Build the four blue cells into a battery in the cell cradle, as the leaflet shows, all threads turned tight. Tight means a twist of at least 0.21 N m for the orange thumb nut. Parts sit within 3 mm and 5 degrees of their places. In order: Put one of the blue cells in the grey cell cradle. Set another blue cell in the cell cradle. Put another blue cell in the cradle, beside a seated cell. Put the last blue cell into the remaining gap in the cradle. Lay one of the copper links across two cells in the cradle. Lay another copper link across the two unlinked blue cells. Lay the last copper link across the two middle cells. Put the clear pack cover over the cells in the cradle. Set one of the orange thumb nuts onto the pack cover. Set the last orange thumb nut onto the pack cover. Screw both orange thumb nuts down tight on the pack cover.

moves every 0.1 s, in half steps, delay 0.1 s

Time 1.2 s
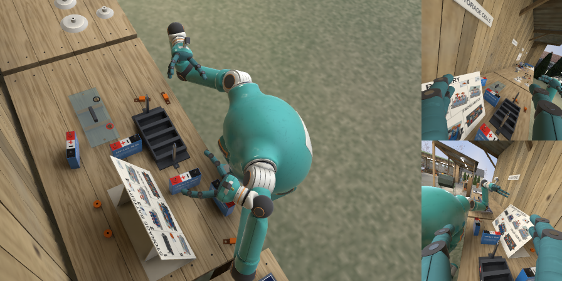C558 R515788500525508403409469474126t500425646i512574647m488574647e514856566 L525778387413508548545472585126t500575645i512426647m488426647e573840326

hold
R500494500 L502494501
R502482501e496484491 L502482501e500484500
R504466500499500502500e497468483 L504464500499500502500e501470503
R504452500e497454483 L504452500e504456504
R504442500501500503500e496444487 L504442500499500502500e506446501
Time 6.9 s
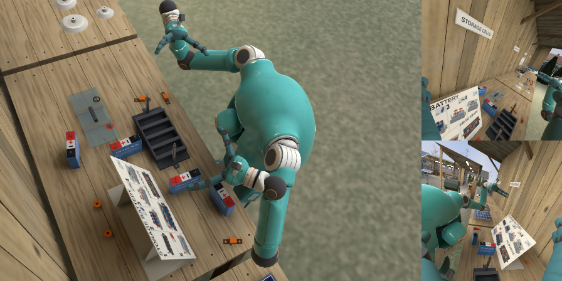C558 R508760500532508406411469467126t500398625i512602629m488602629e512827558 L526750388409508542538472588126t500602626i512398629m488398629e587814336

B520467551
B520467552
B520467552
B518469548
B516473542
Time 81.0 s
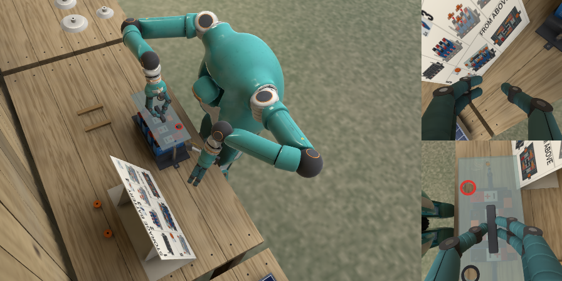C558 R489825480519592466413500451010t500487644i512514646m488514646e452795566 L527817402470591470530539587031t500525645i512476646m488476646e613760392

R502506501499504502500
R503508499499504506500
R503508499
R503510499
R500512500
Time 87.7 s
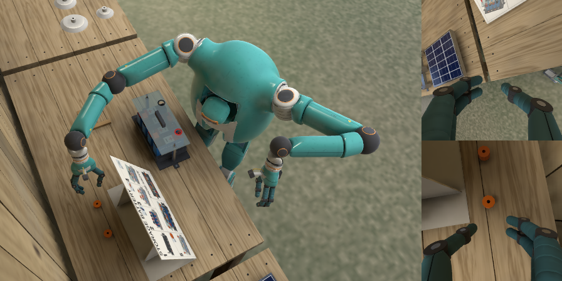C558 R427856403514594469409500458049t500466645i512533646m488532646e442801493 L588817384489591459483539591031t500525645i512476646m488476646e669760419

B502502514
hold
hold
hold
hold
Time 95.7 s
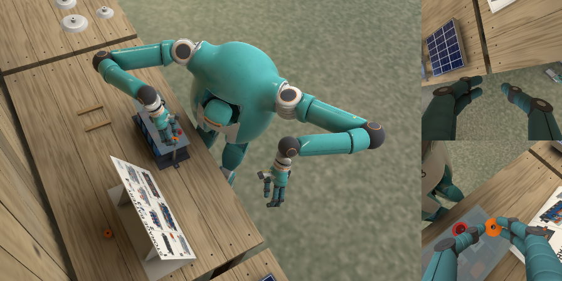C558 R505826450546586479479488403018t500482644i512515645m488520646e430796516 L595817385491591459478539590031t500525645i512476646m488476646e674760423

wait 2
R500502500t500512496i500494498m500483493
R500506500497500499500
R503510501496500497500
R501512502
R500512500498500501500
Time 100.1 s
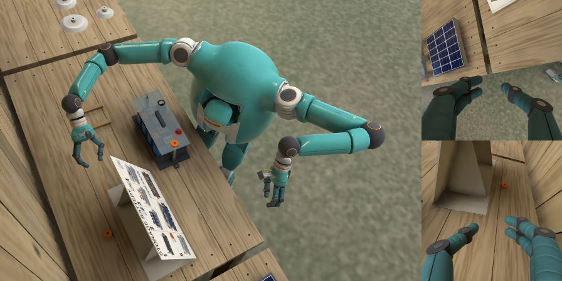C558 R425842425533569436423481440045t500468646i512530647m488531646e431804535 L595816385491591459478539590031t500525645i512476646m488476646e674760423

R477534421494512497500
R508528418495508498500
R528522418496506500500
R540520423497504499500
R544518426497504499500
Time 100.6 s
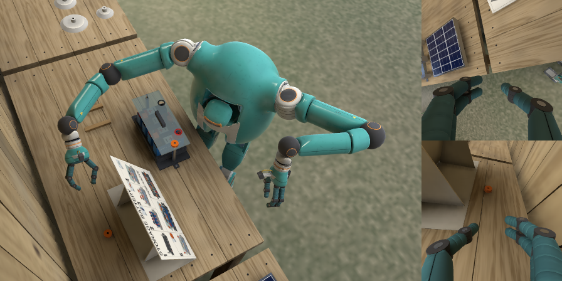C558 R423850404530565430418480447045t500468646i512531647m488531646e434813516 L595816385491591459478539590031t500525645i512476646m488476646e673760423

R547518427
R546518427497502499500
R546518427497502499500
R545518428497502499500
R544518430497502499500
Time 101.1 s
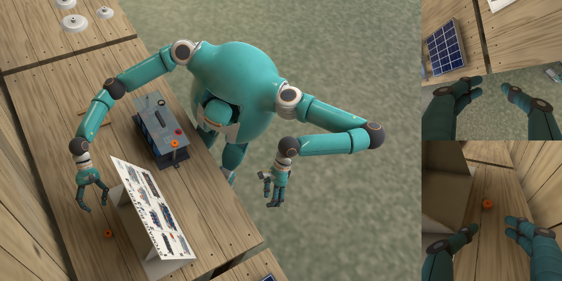C558 R435855384529563428416480449045t500468646i512531647m488531646e440816500 L595817385491591459478539590031t500525645i512476646m488476646e673760423

R539518438498504501500
R530512454
R519506472498502501500
R507504487
hold
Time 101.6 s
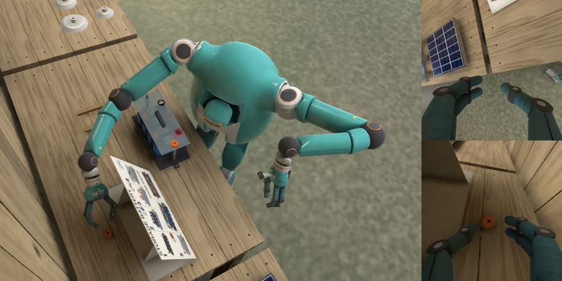C558 R443858372527562426415479451045t500468646i512531647m488531646e448817487 L595817384491591459478539590031t500525645i512476646m488476646e673760423

hold
hold
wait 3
R507506492500498500500
R514512481
R519522472500498500500
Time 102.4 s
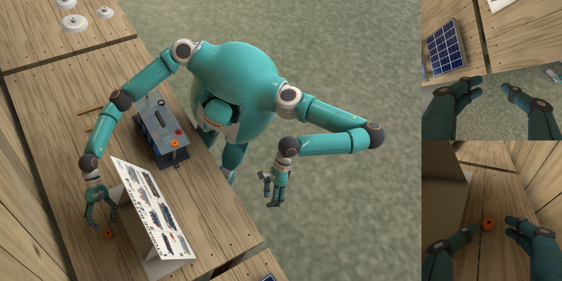C558 R444859371528562426416479450045t500468646i512531647m488531646e449817486 L595816385491591459478539590031t500525645i512476646m488476646e674760423

R519532469500496500500
R514534476
R506530490
R501518497
hold
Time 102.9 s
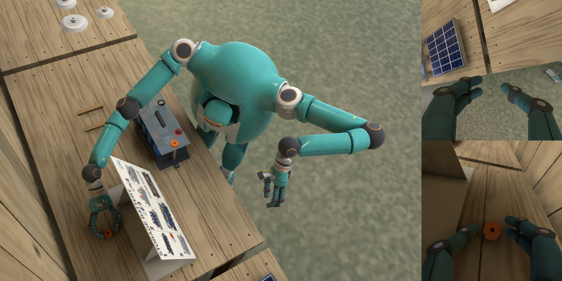C558 R447866365529561427417479449045t500468646i512531647m488531646e456818477 L595817384491591459478539590031t500525645i512476646m488476646e674760423

hold
hold
Rt500509500i500492500m500492500
Rt500512500i500488500m500488500
Rt500512500i500488500m500488500
Rt500502499i500498500m500499500
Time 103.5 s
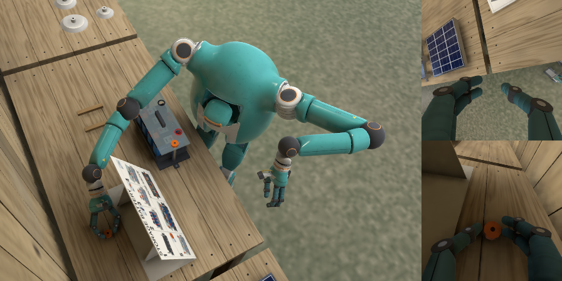C558 R448867365529561427417479449029t500477646i512523647m488523646e457818477 L595817385491591459478539590031t500525645i512476646m488476646e674760423

Rt500507497i500496498m500496498
Rt500513495i500493497m500490497
Rt500516494i500489496m500486496
Rm500486496
Rt500513495i500494498m500483494
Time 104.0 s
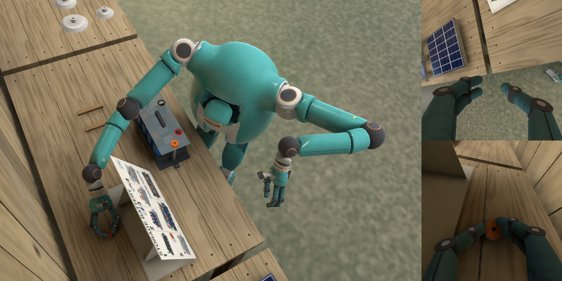C558 R448867365529561427417479449019t500482644i512513643m488524647e457818477 L595817385491591459478539590031t500525645i512476646m488476646e674760423

Rm500482494
Ri500498500
hold
hold
R497488504 L496500502501494502500t500509500i500491500m500491500
R491474509 L493500504503488505500
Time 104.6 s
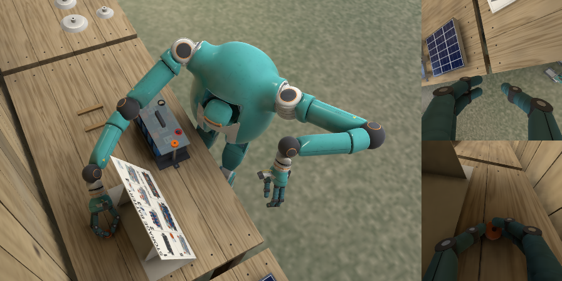C558 R448867365529561427417479449016t500482644i512508643m488524647e457818477 L595817385491591459478539589032t500525645i512476646m488476646e674760423

R478460526 L486500508506476511500
R465452549 L481502511508464514500
R449456578500498500500 L474502514512454518500
R438468600501496497500t500513496i500499500m500481494 L469504519513446520500
R432474610501496497500 L468504520513442520500
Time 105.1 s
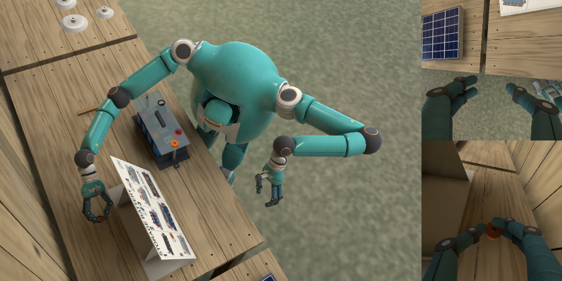C558 R439856378529562427417479448016t500482644i512508643m488524647e446817489 L590817387492593463447527580049t500534645i512467646m488468646e670761418

R433474610500496500500 L467502518514440522500
R435472611500496500500 L467502518514438522500
R441472612499494498500 L467504518512438518500
R462466614499492498500 L467504518512438518500e462498473
R492458614500488500500 L467502518512438518500
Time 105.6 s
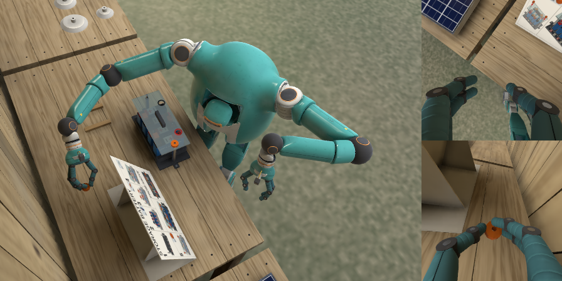C558 R422849408533561428419479445016t500483645i512507643m488524647e435814515 L581818393494595470409507540049t500534645i512467646m488468646e660763409

R533450603500482500500 L469502519511438517500
R570450590500478500500 L468504520513438516500
R590450574500478500500 L468504517512438514500
R600452566502478499500t500512496 L466502516512436514500
R603456560501476497500i500501500 L467504518511436512500
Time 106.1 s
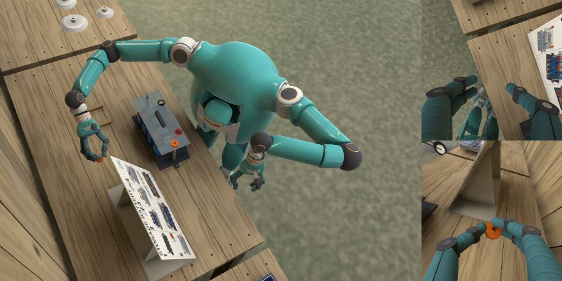C558 R436836433543562435429478433016t500483645i512507642m488524647e432806541 L572819398495597477402492484049t500534645i512467646m488468646e650764402

R604460553499476498500 L467504518511436512500
R601466543499476498500t500511496 L467504518511436512500e460498485
R598474533501474497500 L467502518512436509500e463494486
R597482522501474497500t500510496i500501501m500482495 L467502518511436508500
R595486516500474500500 L467504518511436508500
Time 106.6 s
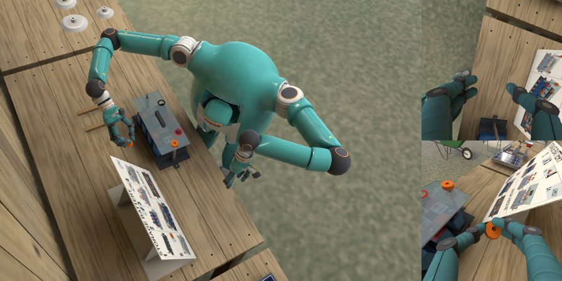C558 R464827446557562446446479419016t500482645i512508643m488523647e432799552 L564820403497599485429488431049t500534645i512467646m488468646e640764398

R588490511500476500500 L468504517511436508500
R578492510500478500500m500483494 L469502519510436506500
R556494506499484498500 L467502518509436504500
R534496504499490498500 L467504518509436504500
R517500502t500510497i500501500m500484495 L467504518509436504500
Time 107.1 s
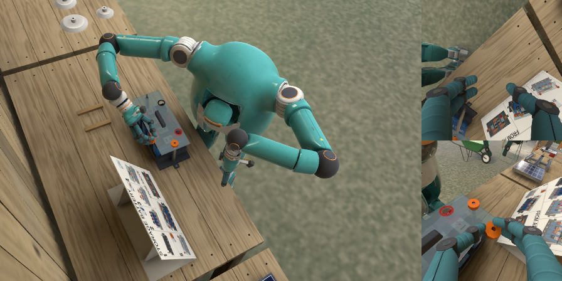C558 R483824449566562457461479410017t500482645i512509643m488523647e431801547 L555820408499600493481493402049t500534645i512467646m488468646e629764395

L468502517508438502500e465492499
L473502517507444501500e468490499
Rt500510496 L477502512507454501500
L484504509506468499500
L491500505503482501500
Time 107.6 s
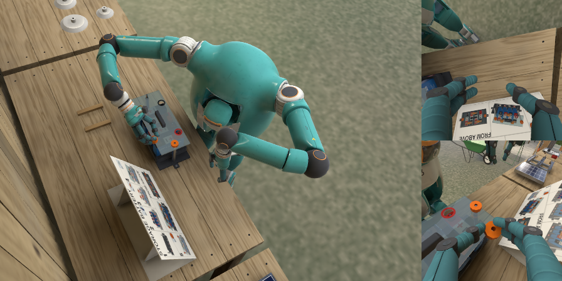C558 R485825449567561458462479410018t500481646i512510644m488523647e431801546 L547821412500600499530500405049t500534645i512467646m488468646e620763394

L497500504500492500500
hold
hold
hold
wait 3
B499500497
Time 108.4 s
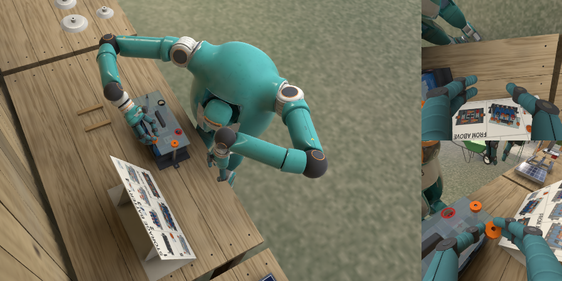C558 R485824449567561458462479410018t500481645i512510644m488523647e431801546 L547821413500600500536500407049t500534645i512467646m488468646e619763394

B498500487
L500500500 B496499473
B494498459
B492498448
B490498438
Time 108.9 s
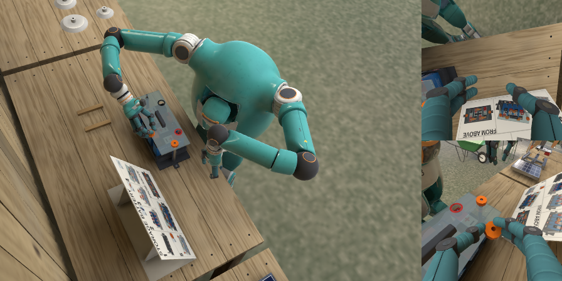C558 R480824459563561452454479414018t500481645i512510644m488523647e435801557 L539821417500600500527500404049t500534645i512467646m488468646e611763392

B489498431
B488499427
B488499425
B489498427
B490498432
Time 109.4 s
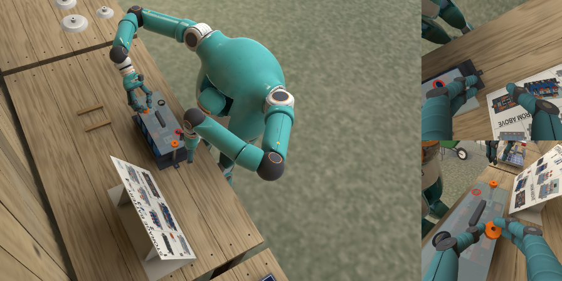C558 R473824488548561437433479429018t500481645i512510644m488523647e455801594 L519821432500600500501500400049t500534645i512467646m488468646e583763389

B491498439
B492499448
B494499460
B496499474
R498500499 B498499488
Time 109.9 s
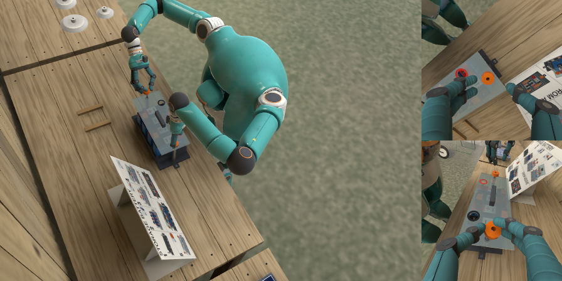C558 R473824511535561429421479443018t500481645i512510644m488523647e477801620 L507821447500600500481500402049t500534645i512467646m488468646e559763393

hold
hold
hold
hold
hold
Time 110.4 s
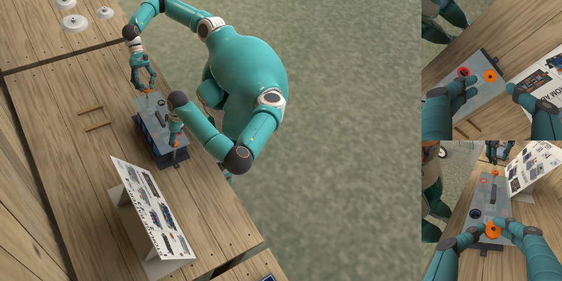C558 R473824512534561429420479444018t500481645i512510644m488523647e480801622 L506821448500600500480500402049t500534645i512467646m488468646e557763393

R500502500
R501506498499500502500
R503508495497500505500
R503510495499500506500
R500512496500500504500
R502510497498500503500t500511496i500499500m500483494
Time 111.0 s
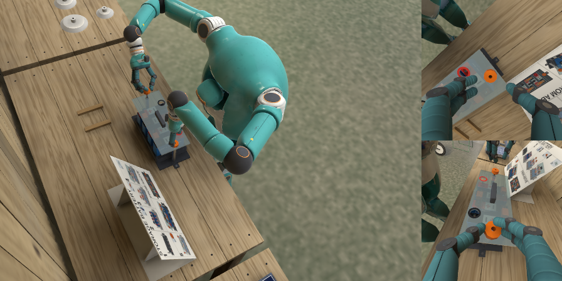C558 R473826511532562428421476444018t500481645i512510644m488523647e480802622 L506821448500600500480500402049t500534645i512467646m488468646e557763393

R502510497498500503500
R501510498
R500512500
R500512500
R500512500
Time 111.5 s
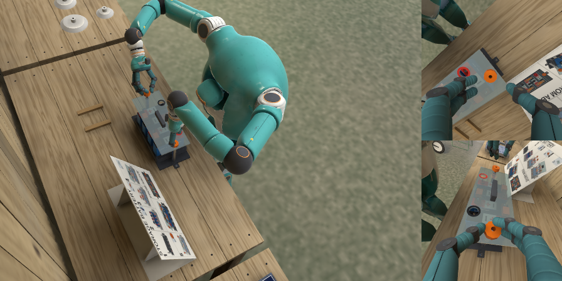C558 R474829511531562428421474444017t500481645i512509643m488523647e481804622 L506821448500600500480500402049t500534645i512467646m488468646e557763393

R500512500
R500512500t500510497i500501500m500484495
R500512500
R500510500
hold
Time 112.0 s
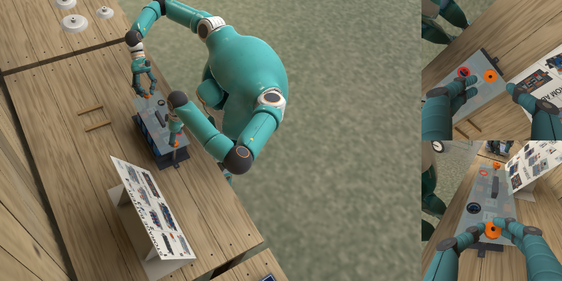C558 R473832510531562427421474444018t500481646i512510643m488523647e481805622 L506821448500600500480500402049t500534645i512467646m488468646e557763393

hold
Rt500505498m500491497 L500508500
Rt500501500m500499500 L501514503t500495500i500504500m500503500
R500502500503498504500t500498500i500501500m500501500 L501518503t500497500i500503500
R499500497505494507500t500497500i500503500m500502500 L502518501t500496500i500503500m500503500
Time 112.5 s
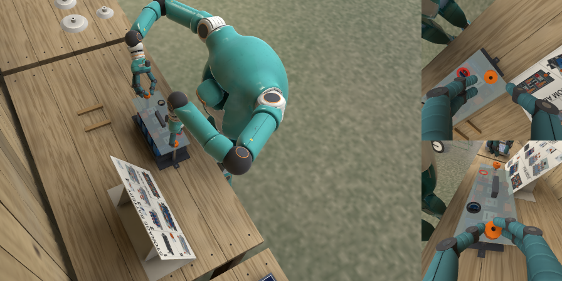C558 R474833511531562428421474444019t500481646i512510644m488524647e481806622 L506823448500600500480500402046t500532645i512469646m488468646e556764393

R500498496513484514500t500496500i500505500m500503500 L502518501t500489498i500509499m500509499
R498494495521474521500t500492500i500511501m500507500 L502516501t500498500i500502500m500501500
R498492495523470524500t500491500i500514502 L500516500t500492498i500507499m500506499
R498494495523470524500i500513503m500503500 L500516500t500504501i500498501m500498501
R500496496524470527500m500499500 L500516500t500504501
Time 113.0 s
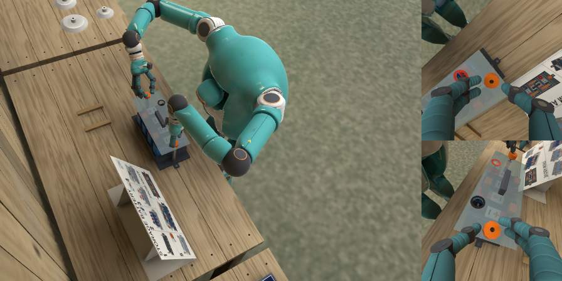C558 R473832510532577444439472426037t500472646i512522645m488530647e474803615 L506828449500600500480500402032t500524644i512475646m488474646e556766393

R500496496524470527500i500505501 L500514500
R500498496525470525500m500499500 L502514501i500498500
R500500496523470524500 L502514501
R501500494523470524500 L500512500
R501502494522470526500 L500508500
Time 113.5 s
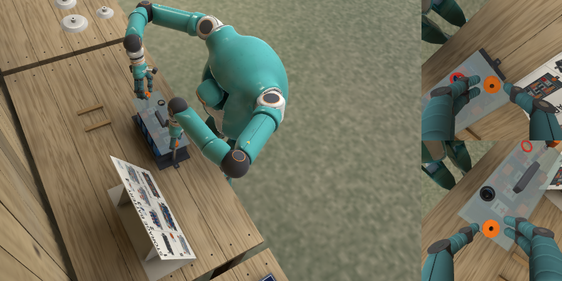C558 R473832509524593471468479407042t500469646i512528646m488529647e464798600 L506832449500600500480500402040t500529645i512472647m488472647e555768393

R500504496524470527500 L500506500
R502504496525470525500 L500506500
R505504496523470524500e481474444 L500506500
R504504497521472523500e485460453 L500506500
R503504499514482517500
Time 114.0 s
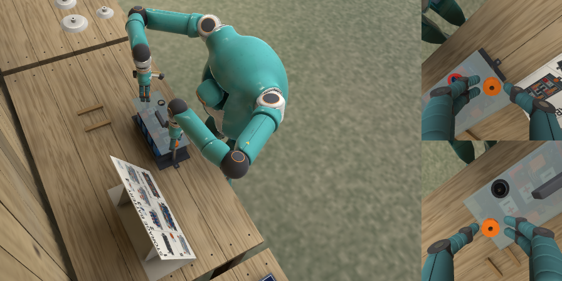C558 R473833509505600496499496400042t500469646i512529646m488529647e458793584 L506833449500600500480500402040t500529645i512472647m488472647e555769393

R500500500
hold
hold
R500500500500506500500t500505500i500496501m500495500 L500500500500506500500t500496500i500505500m500504500
R500500500500512500500t500513500i500488501m500487500 L500500500500512500500t500488500i500512500m500512500
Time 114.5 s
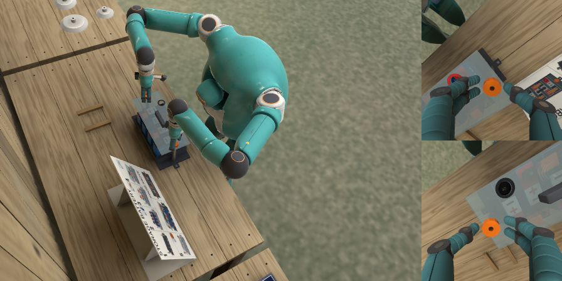C558 R473833509500600500504500400042t500469646i512529646m488529647e457790580 L506834449500600500480500402040t500529645i512472647m488472647e555770392

R500500500500514500500t500513500i500488500 L500500500500516500500t500495499i500504499m500504499
R500500500501524498500t500504499i500496499m500496499 L500500500500522500500t500498500i500502500m500502500
R501500498501560498500t500508496i500496497m500496497 L500500500500554500500t500498500i500501500m500501500
R501502498500596500500t500515493i500492496m500490496 L498500499500588500500t500490497i500508498m500508498
R501500498500614500500t500519492i500489495m500488495 L499500502500604500500t500482494i500514496m500514496
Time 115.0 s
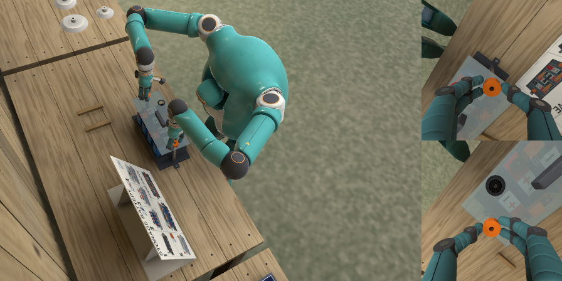C558 R473833509501600501469501405024t500478645i512519646m488519646e457790580 L506834449500600500449500414027t500523646i512479647m488479647e555770392

R498498499500618500500m500489496 L499500502500606500500t500479492i500515495m500515495e497502501
R498498499500618500500t500518493i500489497m500487496e501490503 L500500500498606499500m500512496
R498498499499618502500 L502500501498606499500i500514495m500512496
R498498499500618500500 L502500501500606500500
R499500502500618500500m500488496 L500500500500606500500
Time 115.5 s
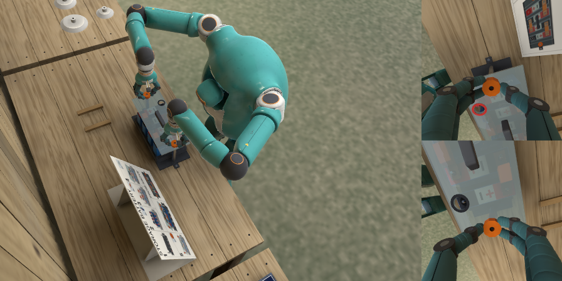C558 R473834509501600500402501482021t500480645i512517645m488518646e457789581 L506834449500600500400500494022t500521645i512481646m488483646e555772392

R499498502500618500500 L500500500500608500500i500515495
R499498502500618500500 L500500500500608500500
R501500503501618498500 L500500500500606500500
R501500503501618498500 L500500500497606501500
R502500501501618498500e499488502 L500500500497608501500e500500500
